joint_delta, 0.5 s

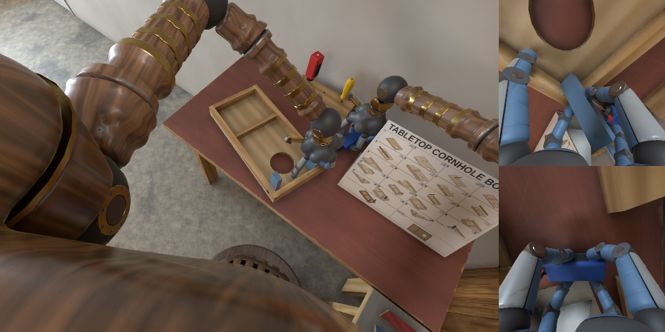R joints 29 72 -106 72 78 -67 127, 763 -144 44, 2 4 -100, 18 -98 -4, 50, tips 0 -34 176, 31 -6 175, -5 35 176, -38 5 178. L joints 15 89 -128 105 61 -49 -18, 600 -38 69, 21 -12 -97, 53 85 1, 27, tips 0 23 177, 115 0 177, 1 -24 177, -116 0 177. Torso joints 452. Base. Camera 94 25 876, 41 18 -90, 41 -91 0

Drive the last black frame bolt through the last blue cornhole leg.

R499499501502504497500485t497521489i473525483m520466478r535476479 L500492496491489508500485t500475485i500500500m499536477r500500500 B500500500
